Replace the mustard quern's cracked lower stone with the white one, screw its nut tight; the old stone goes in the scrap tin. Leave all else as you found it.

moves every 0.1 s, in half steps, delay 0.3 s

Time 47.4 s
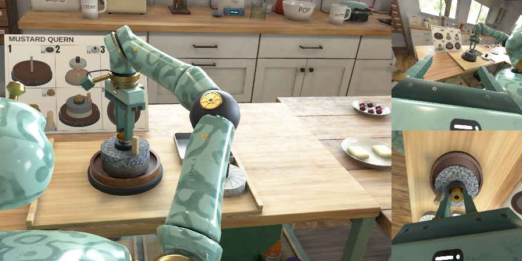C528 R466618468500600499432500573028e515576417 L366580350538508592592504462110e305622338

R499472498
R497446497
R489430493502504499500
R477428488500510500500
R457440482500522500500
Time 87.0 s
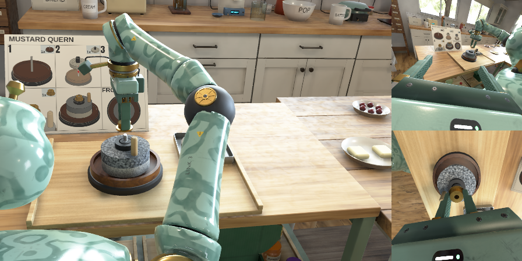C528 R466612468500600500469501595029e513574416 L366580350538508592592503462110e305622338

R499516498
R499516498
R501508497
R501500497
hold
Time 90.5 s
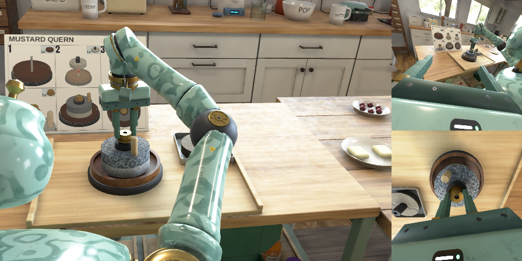C528 R466619468501600499407500462029e516589423 L366580350538508592592503462110e305622339

hold
R501498497
hold
R499498498500492500500
R499500498500454500500
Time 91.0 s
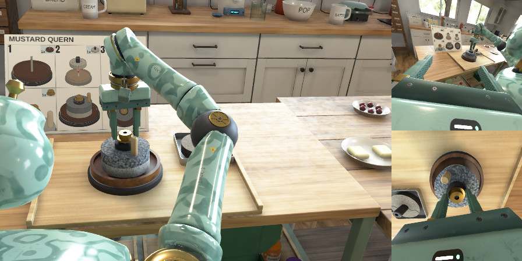C528 R466619468500600499407500463042e517589423 L366580350538508592592504462110e305622339

R502500499502414499500
R502498499503396501500
R500496500500394500500
R500498500500392500500
R499498498500392500500
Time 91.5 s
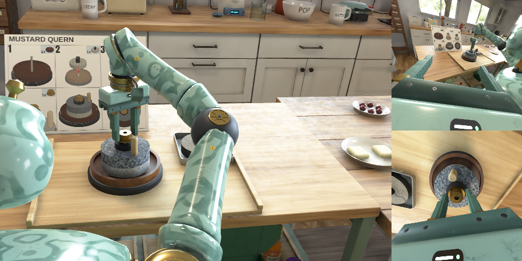C528 R466619468500600499439500421042e517587422 L366580350538508592592503462110e305622339

R501498497500392500500
R500498500500392500500
R500498500500392500500
R500498500502394499500
R501498497503394501500
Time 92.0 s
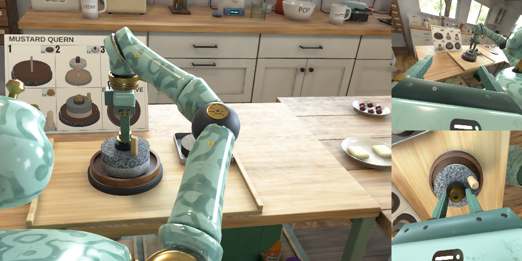C528 R466619468501600499534498406042e516583421 L366580350538508592592504462110e305622339

R501498497500392500500
R500498500500392500500
R498498501500392500500
R500500500500392500500
R501498497500392500500
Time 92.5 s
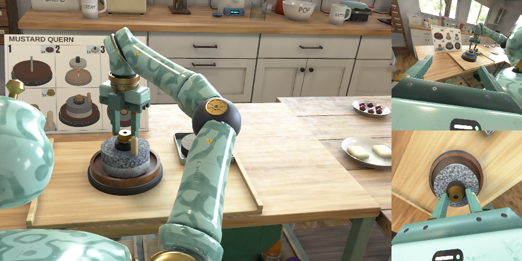C528 R466619468501600499598499479042e516581419 L366580350538508592592503462110e305622339

R501498497500394500500
R500498500503394501500
R500498500501392502500
R502498499500392500500
R499498498500392500500
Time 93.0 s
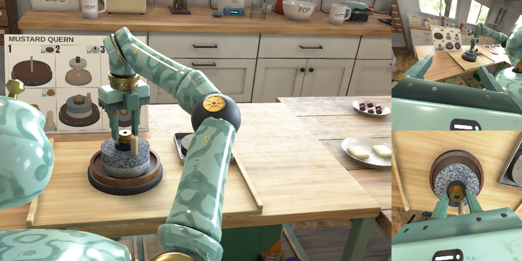C528 R466619468501600500570500571042e516579418 L366580350538508592592503462110e305622339

R499498498502392499500
R500498500500392500500
R502500499500394500500
R501500497500394500500
R501498497500392500500
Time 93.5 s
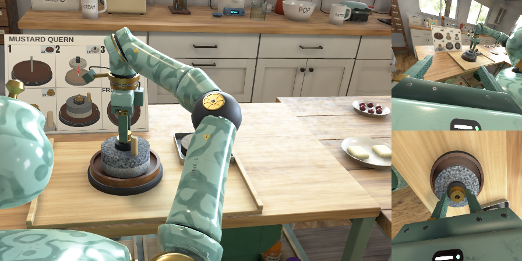C528 R466619468500600500477500597042e516577417 L366580350538508592592504462110e305622339

R500498500502392499500
R500498500502400499500
R499498498500436500500
hold
hold
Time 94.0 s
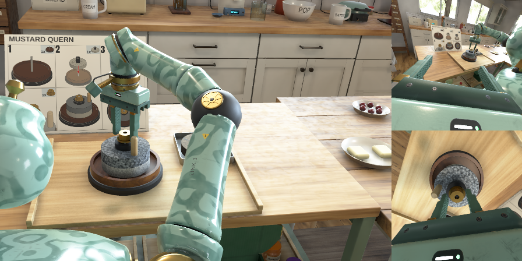C528 R466619468500600500406500535042e516576417 L366580350538508592592503462110e305622339

hold
hold
R502500499500500500460
R502500499500500500460
R502500499500500500471
hold
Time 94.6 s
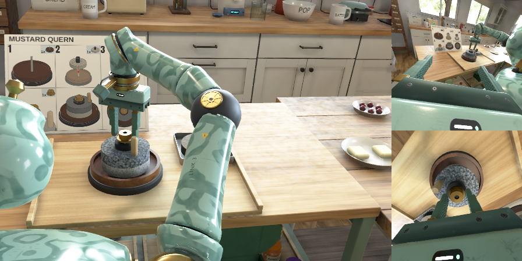C528 R466619468500600499403500525029e516576417 L366580350538508592592503462110e305622339

R500500500500508500500
R500500500500544500500
R502500499500584500500
R502500499500604500500
R502500499500608500500
R502500499500608500500
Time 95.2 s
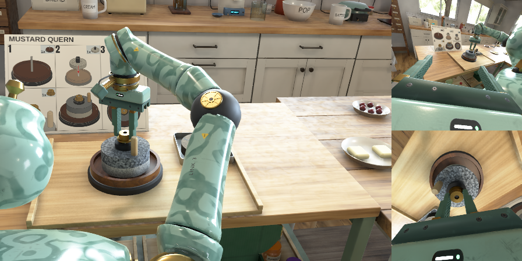C528 R466619468500600499411500546029e516576417 L366580350538508592592503462110e305622339

R501500497500606500500e504512505
R501500497498608501500
R501500497498608501500
R503500497500608500500
R503500497500608500500
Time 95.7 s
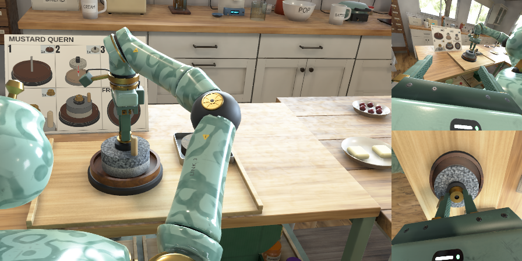C528 R466619468500600500490500600029e516578418 L366581350538508592592503462110e305622338

R503500497500608500500
R503500495500608500500
R503500495500608500500
R501500496498608501500
R501500496498608501500
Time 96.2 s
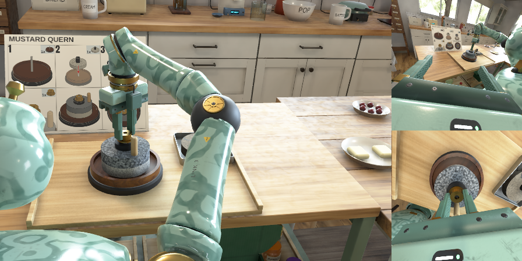C528 R466619468501600500579499561029e516580419 L366581350538508592592503462110e305622338

R501500496498608501500
R501500496501606502500
R501500496501608502500
R501500496498608501500
R501500496498608501500
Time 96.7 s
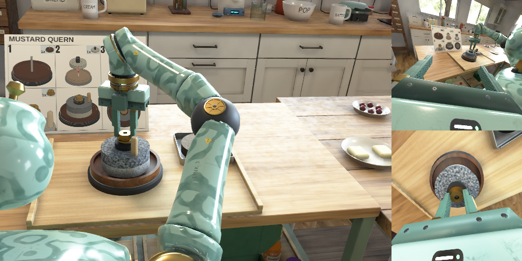C528 R466619468501600500594499466029e517582420 L366580350538508592592503462110e305622338

R501500496498608501500
R499500496498606501500
R499500496498608501500e502520508
R499500496500608500500
R499500496501608502500
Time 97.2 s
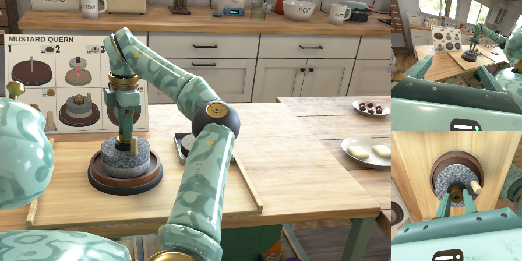C528 R466619468501600499521499402029e517584421 L366580350538508592592503462110e305622338

R499502496499608503500
R499502498498606501500
R499502498498600501500
R499502498500564500500
hold
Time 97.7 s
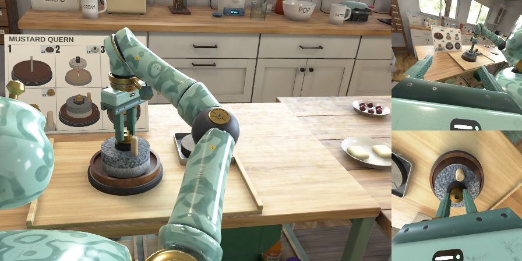C528 R466619468501600499429500430029e517588423 L366580350538508592592504462110e305622338

hold
hold
R499502498500500500513
hold
hold
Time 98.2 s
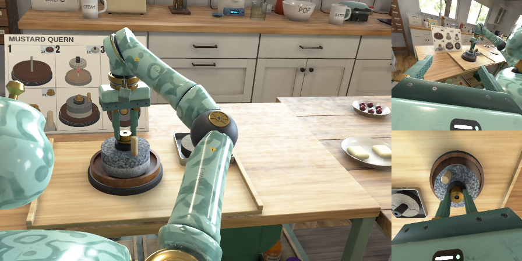C528 R466619468501600499408500462029e516589423 L366580350538508592592503462110e305622338

hold
R502498499501474502500
R502498499501432502500
R502498499500404500500
R499496498500394500500
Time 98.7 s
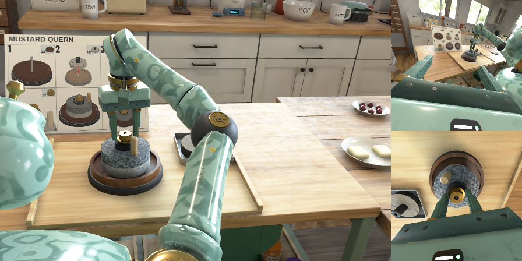C528 R466619468500600499411500455042e517589423 L366580350538508592592503462110e305622338

R499498498500392500500
R500498500500392500500
R500498500502392499500
R499498498502392499500
R501498497500392500500
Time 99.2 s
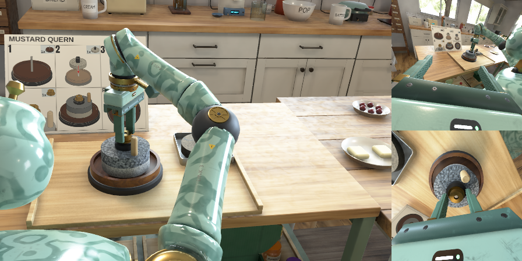C528 R466619468501600499485499401042e517585422 L366580350538508592592504462110e305622338

R502498499500394500500
R500498500500394500500
R500500500500392500500
R499498498500392500500
R499498498502392499500
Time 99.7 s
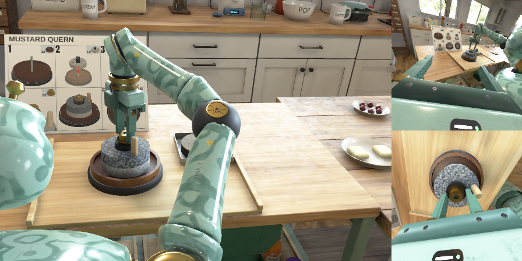C528 R466619468501600499576499435042e517582420 L366580350538508592592504462110e305622338

R502498499502392499500
R502498499501392502500
R500498500500394500500
R500498500500394500500
R499498498500392500500
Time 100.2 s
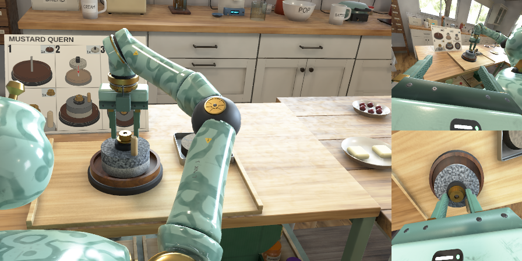C528 R466619468501600500596499530042e517580419 L366580350538508592592503462110e305622338

R501498497500392500500
R502500499500392500500
R500500500500392500500
R499498498500392500500
R499498498500394500500
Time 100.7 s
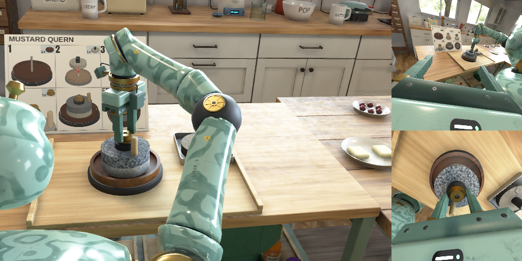C528 R466619468500600500526500596042e516578418 L366580350538508592592504462110e305622338

R500498500500394500500
R500498500500392500500
R501498497500392500500
R501500497500392500500
R500500500500416500500
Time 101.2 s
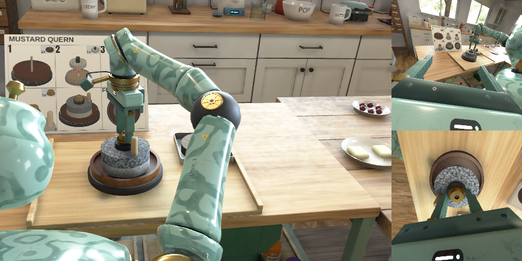C528 R466619468500600499433501574042e516577417 L366580350538508592592503462110e305622338

R500498500500460500500
R499498498500490500500
hold
hold
R502500499
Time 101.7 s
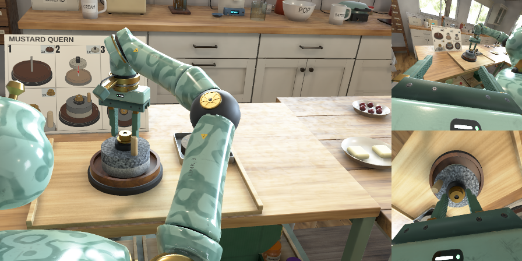C528 R466619468500600499403500524042e516576417 L366580350538508592592503462110e305622338

hold
R502500499
R502500499
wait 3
R500500500502500499460
R500500500502500499460
R499498498500500500466
R501498497
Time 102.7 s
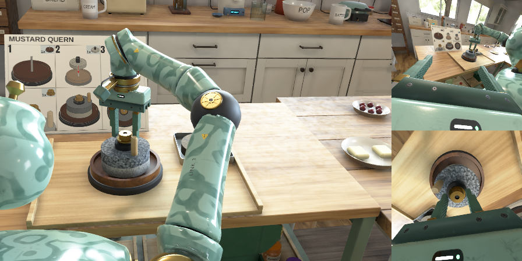C528 R466620468500600499403500524034e516576417 L366580350538508592592503462110e305622338

R501498497500524500500
R501498497500568500500
R502498499500598500500
R502498499501606502500
R502498499501606502500
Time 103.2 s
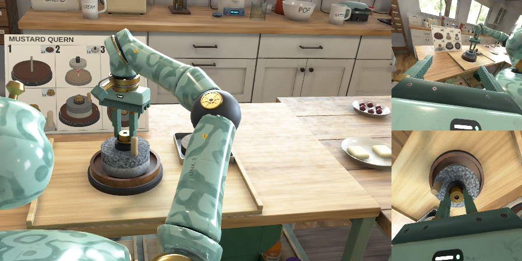C528 R466620468500600499411501546029e516576417 L366580350538508592592503462110e305622338

R502498499501608502500
R502498499501608502500
R502498499500608500500
R502498499500608500500
R502498499500608500500
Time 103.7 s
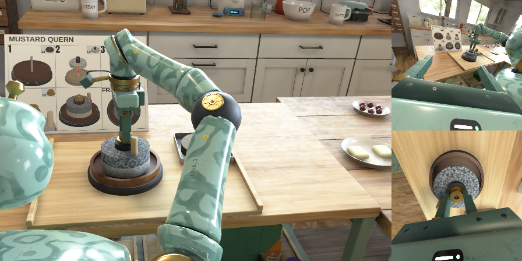C528 R466620468500600500490500600029e516578418 L366580350538508592592503462110e305622338

R502498499500608500500e504512505
R502498499500608500500
R502498499500608500500
R502500499500608500500
R502500499500608500500
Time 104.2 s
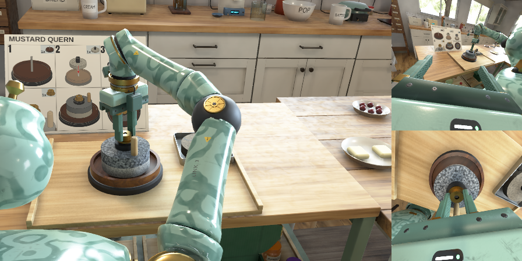C528 R466620468501600500579500561029e517580419 L366580350538508592592503462110e305622338

R502500499500608500500
R502500499500608500500
R502500499500608500500
R504500499500608500500
R504500499500608500500
